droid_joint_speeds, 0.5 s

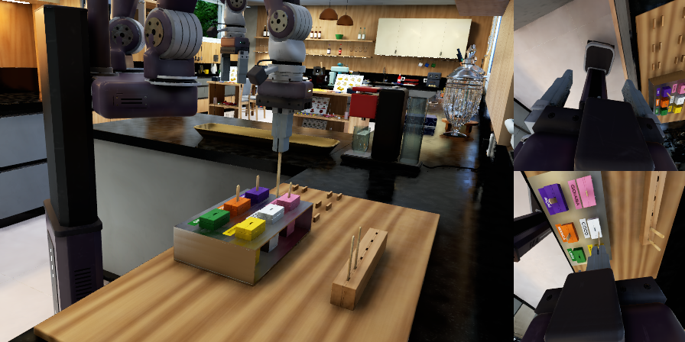R joints 70 13 28 114 0 25 -100, 166 -482 244, 0 0 -100, 50 -87 0, 1. L joints -27 3 23 110 0 44 28, 347 39 337, 0 0 -100, 0 -100 0, 94. Torso joints 942. Base. Camera -300 -1109 404, 53 80 -27, 84 -54 6

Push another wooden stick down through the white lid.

[0.01, 0.03, 0.07, 0.03, 0.00, -0.13, -0.01, 1.00, 0.01, -0.01, 0.00, 0.01, 0.00, 0.00, -0.01, 0.00, 0.000, 0.000, 0.000, 0.000]
